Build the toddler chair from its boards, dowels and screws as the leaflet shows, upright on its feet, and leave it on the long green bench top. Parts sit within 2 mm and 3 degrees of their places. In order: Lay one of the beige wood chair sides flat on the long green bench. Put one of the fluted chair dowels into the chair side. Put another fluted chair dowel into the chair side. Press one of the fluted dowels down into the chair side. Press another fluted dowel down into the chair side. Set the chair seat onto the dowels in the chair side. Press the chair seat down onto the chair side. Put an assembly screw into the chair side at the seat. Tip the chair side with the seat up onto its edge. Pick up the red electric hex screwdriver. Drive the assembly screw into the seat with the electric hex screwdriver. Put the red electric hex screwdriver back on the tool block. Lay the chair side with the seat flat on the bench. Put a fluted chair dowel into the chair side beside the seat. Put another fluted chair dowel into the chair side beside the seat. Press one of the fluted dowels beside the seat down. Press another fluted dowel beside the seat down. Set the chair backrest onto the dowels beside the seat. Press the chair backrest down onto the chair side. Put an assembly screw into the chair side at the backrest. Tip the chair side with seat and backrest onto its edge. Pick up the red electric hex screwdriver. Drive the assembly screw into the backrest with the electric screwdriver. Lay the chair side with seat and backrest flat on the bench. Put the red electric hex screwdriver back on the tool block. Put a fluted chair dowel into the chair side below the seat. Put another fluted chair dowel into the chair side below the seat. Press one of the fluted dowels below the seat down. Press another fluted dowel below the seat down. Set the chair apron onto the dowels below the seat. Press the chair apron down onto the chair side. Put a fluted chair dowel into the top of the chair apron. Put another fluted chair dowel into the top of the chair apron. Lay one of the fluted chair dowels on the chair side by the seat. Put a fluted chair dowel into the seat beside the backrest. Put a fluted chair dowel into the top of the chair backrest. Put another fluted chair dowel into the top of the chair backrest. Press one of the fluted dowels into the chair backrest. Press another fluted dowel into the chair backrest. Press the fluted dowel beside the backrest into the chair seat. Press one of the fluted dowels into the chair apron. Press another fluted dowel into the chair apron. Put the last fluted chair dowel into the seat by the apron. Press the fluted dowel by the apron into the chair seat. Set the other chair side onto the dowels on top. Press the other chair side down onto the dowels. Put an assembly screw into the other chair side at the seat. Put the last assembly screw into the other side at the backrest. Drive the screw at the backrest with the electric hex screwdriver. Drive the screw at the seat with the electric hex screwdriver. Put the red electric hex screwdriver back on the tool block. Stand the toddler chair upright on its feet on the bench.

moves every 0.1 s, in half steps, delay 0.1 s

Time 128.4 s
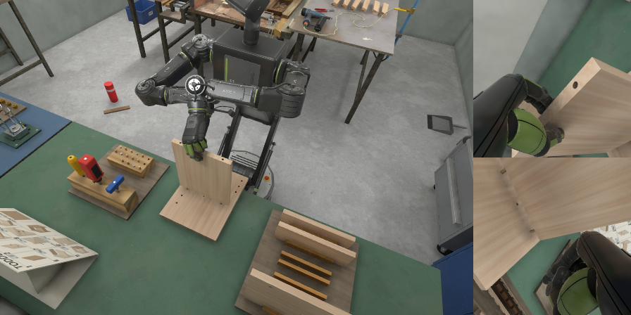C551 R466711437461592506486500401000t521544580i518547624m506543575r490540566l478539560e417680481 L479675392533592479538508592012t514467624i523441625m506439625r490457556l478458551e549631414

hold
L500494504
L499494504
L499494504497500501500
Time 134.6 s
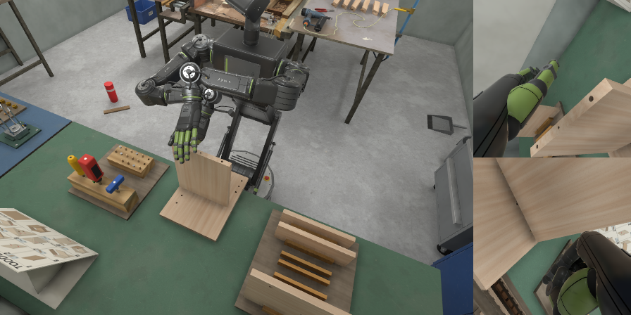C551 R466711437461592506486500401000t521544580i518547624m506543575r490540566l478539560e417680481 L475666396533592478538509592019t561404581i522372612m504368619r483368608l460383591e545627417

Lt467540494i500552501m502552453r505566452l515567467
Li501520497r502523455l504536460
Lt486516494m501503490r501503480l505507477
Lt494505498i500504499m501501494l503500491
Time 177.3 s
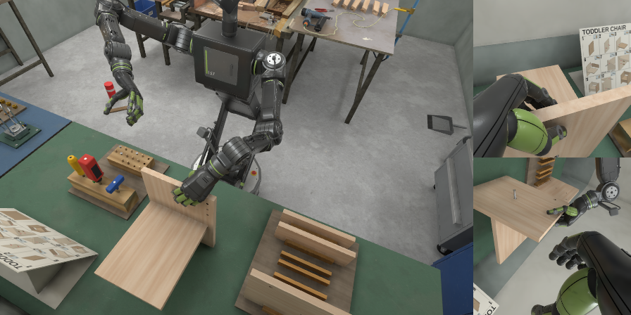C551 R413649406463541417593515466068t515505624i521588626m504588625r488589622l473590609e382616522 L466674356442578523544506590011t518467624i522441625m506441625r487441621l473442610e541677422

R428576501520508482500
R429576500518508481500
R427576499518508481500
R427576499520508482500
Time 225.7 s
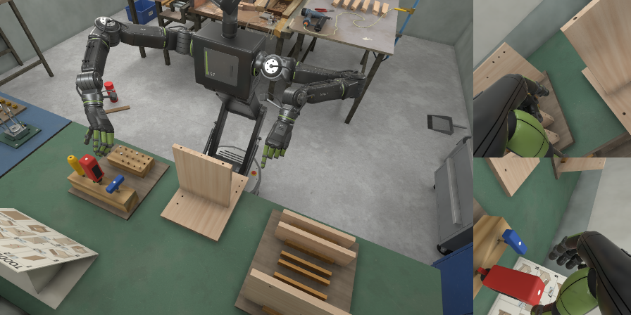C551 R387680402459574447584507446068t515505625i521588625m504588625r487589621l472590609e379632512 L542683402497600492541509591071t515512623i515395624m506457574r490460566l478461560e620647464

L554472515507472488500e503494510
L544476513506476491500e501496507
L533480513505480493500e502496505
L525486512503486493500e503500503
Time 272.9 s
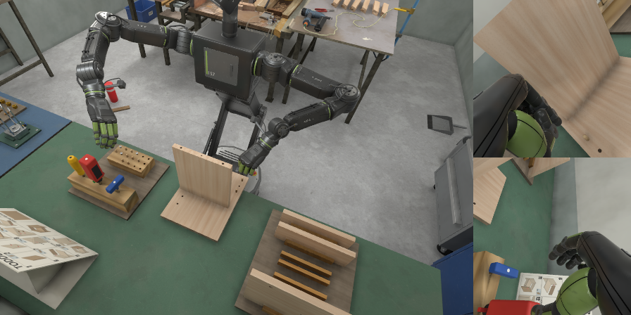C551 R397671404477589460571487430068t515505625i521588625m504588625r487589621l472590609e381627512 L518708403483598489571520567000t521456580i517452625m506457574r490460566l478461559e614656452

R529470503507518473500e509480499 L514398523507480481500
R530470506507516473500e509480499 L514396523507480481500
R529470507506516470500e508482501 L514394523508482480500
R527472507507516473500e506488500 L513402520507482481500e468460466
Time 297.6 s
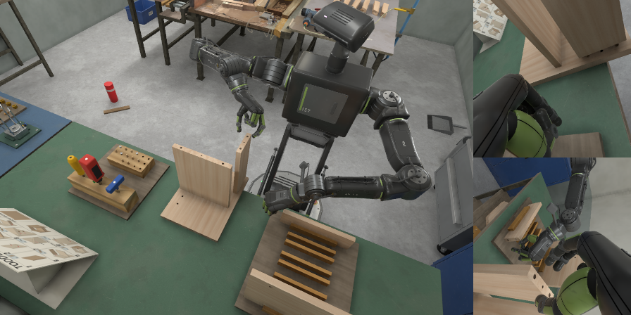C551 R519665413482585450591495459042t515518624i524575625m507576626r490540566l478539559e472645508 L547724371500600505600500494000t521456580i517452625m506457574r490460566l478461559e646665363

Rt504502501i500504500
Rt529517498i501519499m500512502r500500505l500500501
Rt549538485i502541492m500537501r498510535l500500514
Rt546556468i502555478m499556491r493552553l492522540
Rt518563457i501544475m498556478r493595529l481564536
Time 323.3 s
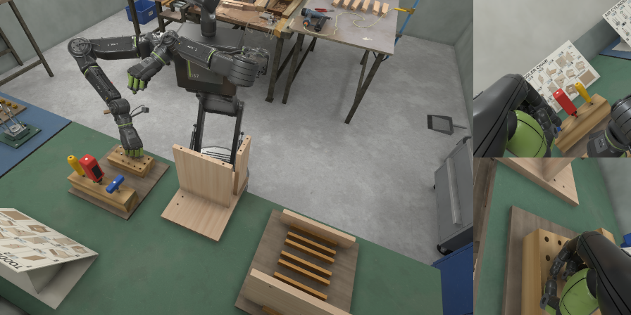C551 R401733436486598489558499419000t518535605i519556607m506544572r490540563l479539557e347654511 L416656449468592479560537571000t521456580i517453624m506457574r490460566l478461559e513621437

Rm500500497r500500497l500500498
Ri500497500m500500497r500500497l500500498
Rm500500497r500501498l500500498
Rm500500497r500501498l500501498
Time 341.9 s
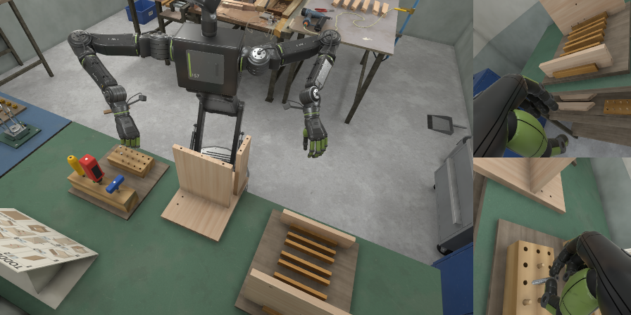C551 R401718437486598490558500419000t518536606i519554607m507543567r490542561l479541555e346649516 L583705425502597475482525595036t515477624i521428625m504424625r488424622l473422609e608640526

L447554513469518503500
L444546516470518505500e482608551
L442538516470518505500e468616558
L452528513476514506500e464596548
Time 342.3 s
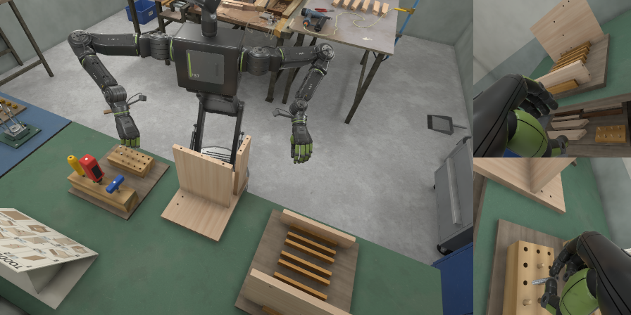C551 R401718437486598490558500419000t518536606i519554607m507543567r490542561l479541555e346649516 L572716426495588452494547588040t515480624i521426625m504425625r488424622l473422609e607660534

L467520508485508505500e475556524
L476516506488506502500e497512501
L490518504493502497500e531452456
L487516506490504498500e557398391
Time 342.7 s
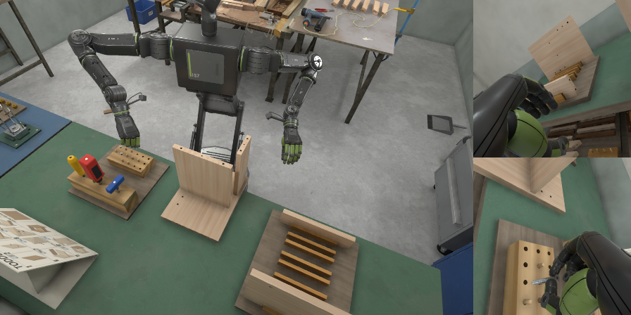C551 R401718437486598490558500419000t518536606i519554607m507543567r490542561l479541555e346649516 L564721427489580441498560580041t515481624i521425625m504425625r488424622l473422609e602673539

L464514505481512505500e555396337
L442520505473518509500e530444303
L437526507470518510500e500494302
L435530511468516509500e475538315
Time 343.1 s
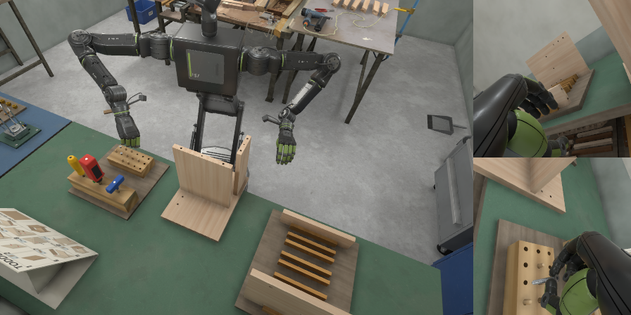C551 R401718437485598490558500419000t518536606i519554607m507543567r490542561l479541555e346649516 L557724429483571432502570572041t515481624i521425625m504425625r488424622l473422609e612656509

L437530511467516508500e456568347
L436532513467516508500e449586387
L436532513467516508500e447592423
L437532511467516506500e450592454
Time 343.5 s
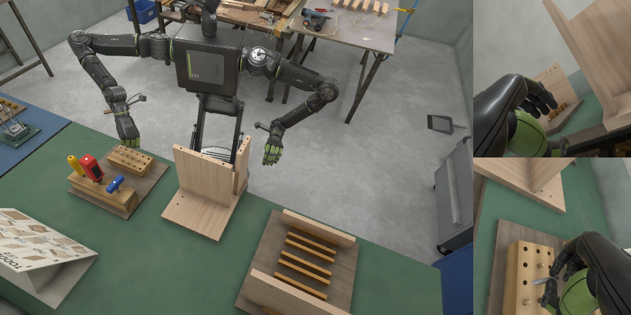C551 R401718437486598490558500419000t518536606i519554607m507543567r490542561l479541555e346649516 L543730431469551420505585553041t515481624i521425625m504425625r488424622l473422609e604668476

L439532512467516506500e452588474
L439534512469516507500e453586488
L439534512469516507500e451584498
L440532510469516507500e450580506
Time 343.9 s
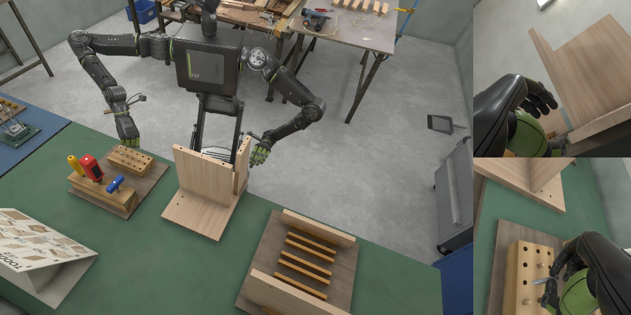C551 R401718437486598490558500419000t518536606i519554607m507543567r490542561l479541555e346649516 L529737433457529414505595530041t515481624i521425625m504425625r488424622l473422609e594687469

L440532510467516508500e448576511
L440534510467516506500e445574514
L453526509476512506500e455554514
L479510504490506503500
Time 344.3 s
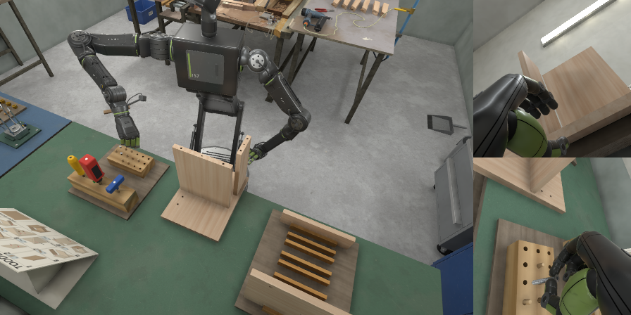C551 R401718437486598490558500419000t518536606i519554607m507543567r490542561l479541555e346649516 L516744435446504416501600505041t515481624i521425625m504425625r488424622l473422609e582704471

hold
L502498501
hold
hold
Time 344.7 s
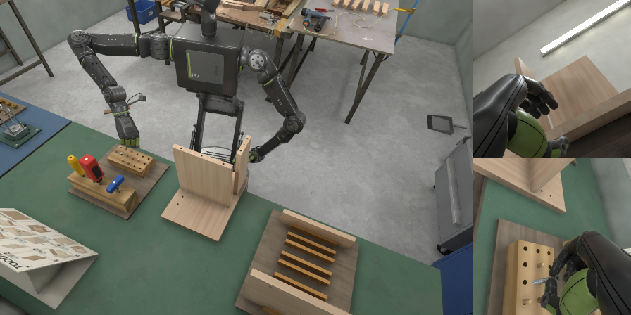C551 R401718437486598490558500419000t518536606i519554607m507543567r490542561l479541555e346649516 L513745436444500417500600500041t515481624i521425625m504425625r488424622l473422609e579707472

hold
L502500501
hold
L502498501
L502498501
hold
L500498496
L489494474500498500500e499504504
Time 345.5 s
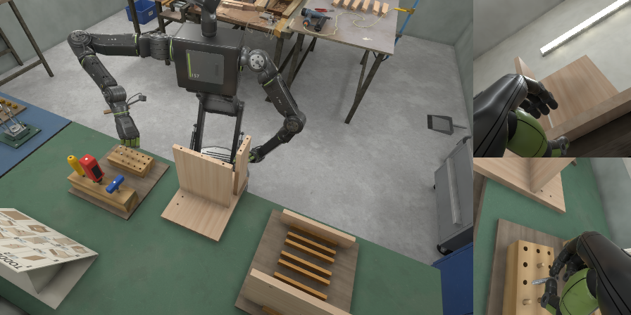C551 R401718437486598490558500419000t518536606i519554607m507543567r490542561l479541555e346649516 L513745436444500417500600500041t515481624i521425625m504425625r488424622l473422609e580707472

L478490448500496500500e492506499
L473492444500496500500
L471496449
L472498457
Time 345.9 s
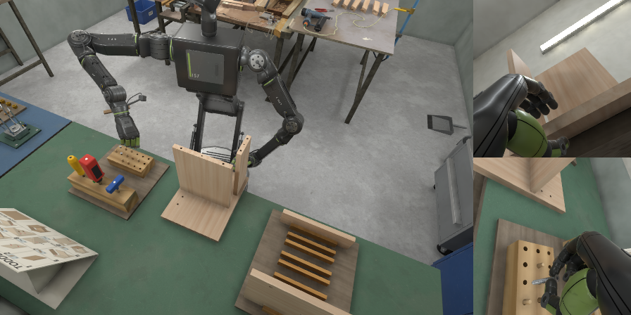C551 R401718437486598490558500419000t518536606i519554607m507543567r490542561l479541555e346649516 L508744425446500416500600500041t515481624i521425625m504425625r488424622l473422609e578708471

L473498459
L484498474
hold
hold
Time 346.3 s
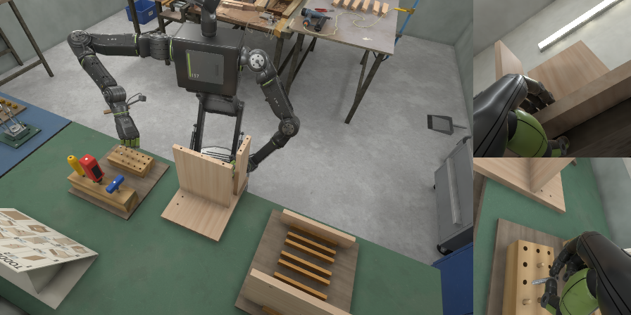C551 R401718437486598490558500419000t518536606i519554607m507543567r490542561l479541555e346649516 L503744418446500416500600500041t515481624i521425625m504425625r488424622l473422609e573709468

Lt500496500i500504500m500504500r500505500l500504500
hold
Li500504500m500504500r500505500l500504500
Lt500497500i500504500m500504500r500505500l500504500
Lm500504500r500505500l500504500
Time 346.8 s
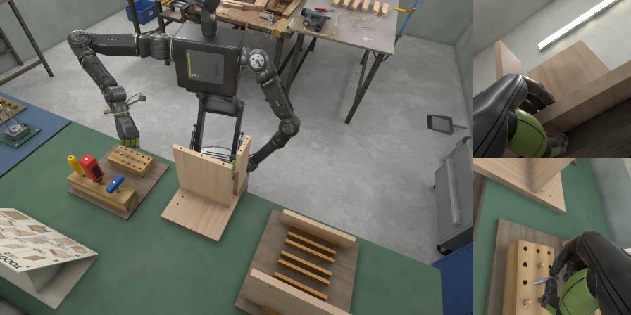C551 R401718437486598490558500419000t518536606i519554607m507543567r490542561l479541555e346649516 L504744418446500416500600500033t515477624i521429625m504429625r488429622l473426609e573709468

Lt500497500i500504500m500504500r500505500l500504500
Lt500497500i500503500m500504500r500505500l500505500
Li500504500m500504500r500505500l500505500
Lt499497500i500504500m500504500r500505500l500505500
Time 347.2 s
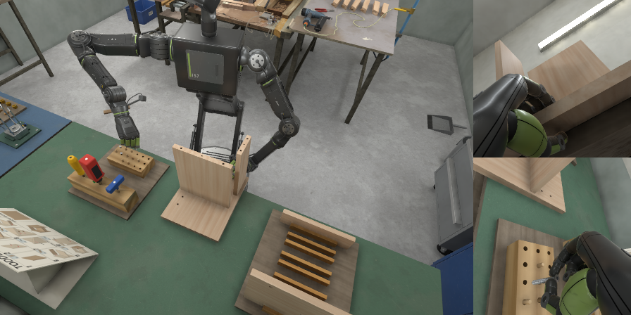C551 R401718437486598490558500419000t518536606i519554607m507543567r490542561l479541555e346649516 L504744418446500416500600500025t516474624i521434625m504434625r488435622l473431609e573709468

Lt499497500i500504500m500504500r500505500l500506500
Lt500497500i500504500m500504500r500505500l500506500
Lt500496500i500504500m500504500r500500499l500506500
Li500504500m500499500l500506500
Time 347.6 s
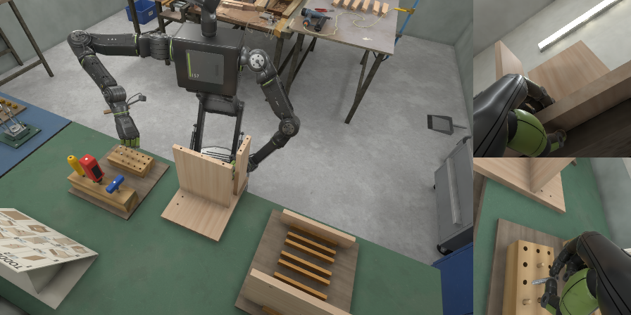C551 R401718437486598490558500419000t518536606i519554607m507543567r490542561l479541555e346649516 L504744418446500416500600500017t515471624i521438625m504439625r488440622l472439610e573709468

Lt501492498i500504499m500502499r500503499l500502500
Lt503473489i499514494m500508496r500503499
Lt506457476i499523489m501513494r500505498
Lt507453471i498526487m501514494r501507497l501502499
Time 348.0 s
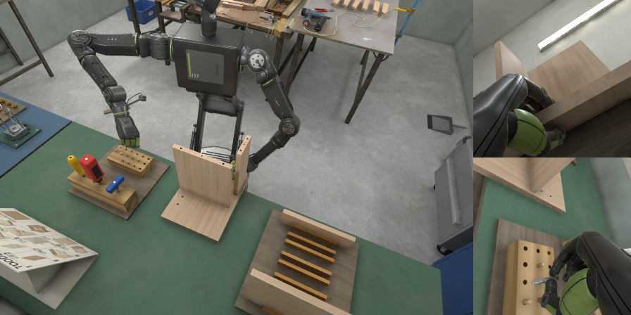C551 R401718437486598490558500419000t518536606i519554607m507543567r490542561l479541555e346649516 L504744418446500416500600500013t515468624i521441625m504440625r488440621l472441610e573709468

Lt507453471i501527486m501515493l501506498
hold
Ll501505499
Li499527487r500506498
L499498502
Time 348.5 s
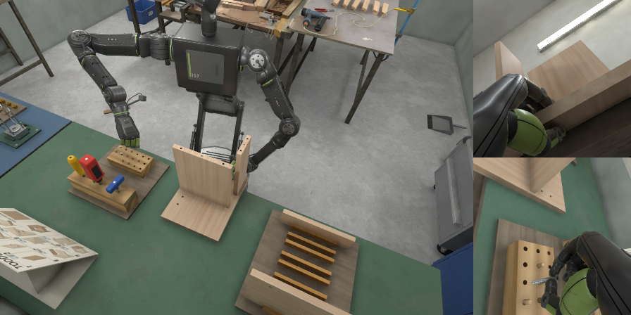C551 R401718437486598490558500419000t518536606i519554607m507543567r490542561l479541555e346649516 L504744418446500416501600500011t516467623i520441625m504441625r488441621l473442610e573709468

hold
hold
L499496502
hold
hold
L499496502499500502500
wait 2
L500458496515500495500
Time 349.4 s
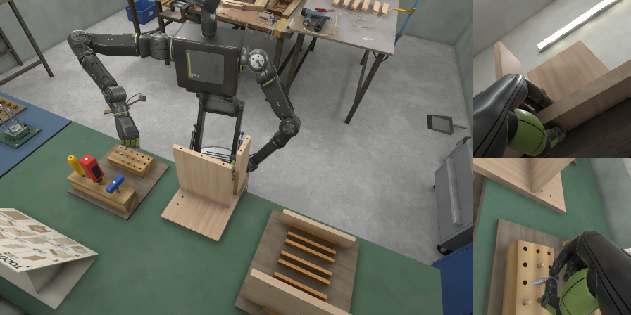C551 R401718437486598490558500419000t518536606i519554607m507543567r490542561l479541555e346649516 L504744418446500416501600500011t516468624i520441625m504441625r487441621l473442610e574709468

L498418488528498490500
L497392481530498489500t507451469r501505498l500501499
L493388480532500489500e567410495
L491390475532498489500
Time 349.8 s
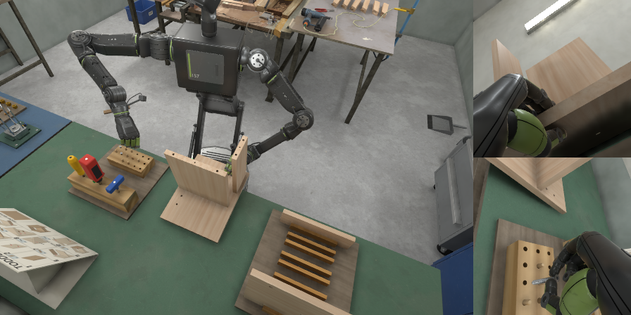C551 R401718437486598490558500419000t518536606i519554607m507543567r490542561l479541555e346649516 L503730416447523418510597521011t516470624i520443624m504443624r488443621l473444609e586697468

L489396470532498489500
R499498502 L487404462530500489500
R505496498497500501500 L485408457530500489500
R533486481488496508500 L483414452532498489500
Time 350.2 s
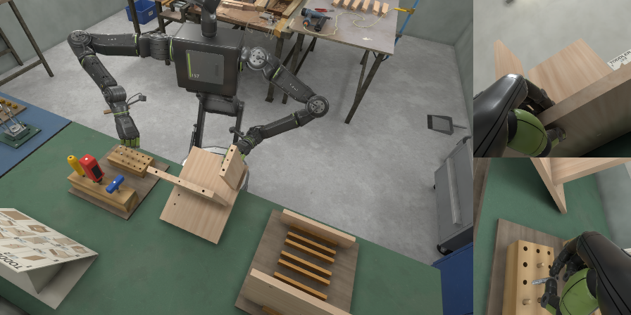C551 R401718437485598490558500419000t518536606i519554607m507543567r490542561l479541555e346649516 L500711409451547427519588544011t516469624i520443624m504443624r488443621l473443609e596680468

R564476463478492517500 L479420446532498489500e499446471
R581472455474490522500 L478430442532498489500e487444458
R581472453472490521500e535492402 L479436440530498489500
R580472452470490520500e541496404 L477444435533498487500
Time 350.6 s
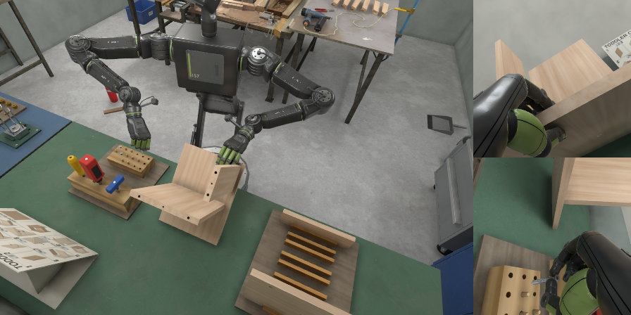C551 R414713428474593474563496422000t518536606i519554607m507543567r490542561l479541555e350648503 L495696398456568442528572564011t516469624i520443625m504443624r488442621l473443609e596668462

R580472452470490520500e550498404 L473450427533496487500
R580474452472490521500e560500404 L471458422535496488500
R580474450472492521500e568500407 L470466415536496486500
R578474450472492521500e573502415 L467476409536496486500
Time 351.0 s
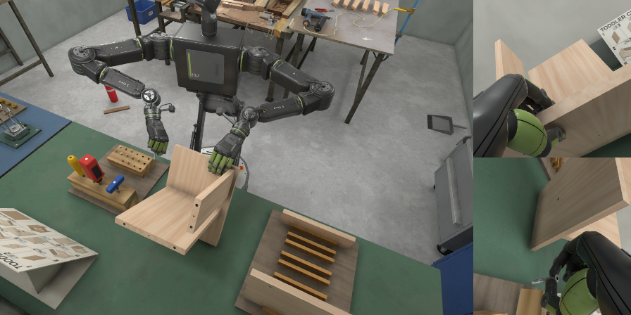C551 R430707416462580453569491429000t518536606i519554607m507543567r490542561l479541555e361647481 L489685385464585461534551579011t516469624i520443625m504442624r488442621l473443609e588653451

R577474449472490521500e575500425 L468484407536496486500
R577476449472490521500t500501500i501498499e581500431 L468492407536494484500
R577476449470490522500e583500438 L469498406535494484500t506453471i499526486m500514493l501503499
R576476451471490523500e586500446 L476506421531494487500
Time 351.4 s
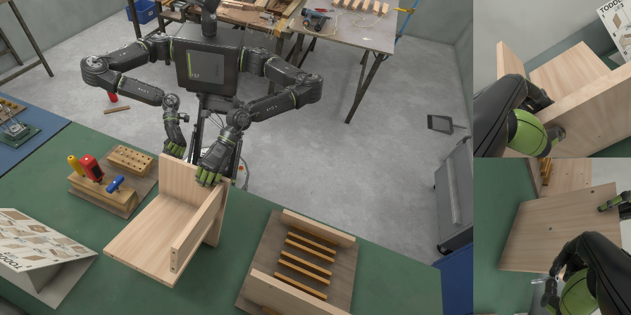C551 R447701404454561436576488436000t518536606i519554607m507543567r490542561l479541555e377647464 L482678367474595483539526588011t516468623i520442625m504442624r488442621l473442609e571637440

R578474451471490523500t500502500i500497499r500500499e581498455 L483514439524494488500
R580472452470490522500i500498499e582500462 L488518450521494491500
R579472454470490520500t500503499e582504468 L490520455519494490500
R577474453472490521500i500497499m500501499l500500499e581500474 L498522473514494493500
